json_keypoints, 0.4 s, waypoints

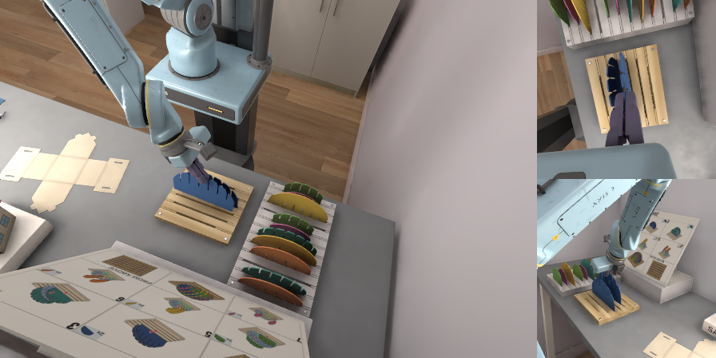R 474 242 913, 6 53 -85, 100 0 7, 1. Camera 779 448 1447, -56 -10 -82, -33 94 11
{"arm": {"points": [467.2, 178.8, 1015.0, 463.7, 242.1, 912.5, 484.4, 242.1, 913.9]}}

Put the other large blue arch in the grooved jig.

{"arm": {"points": [468.7, 179.5, 1006.2, 465.5, 242.7, 903.8, 485.5, 242.7, 905.1]}}
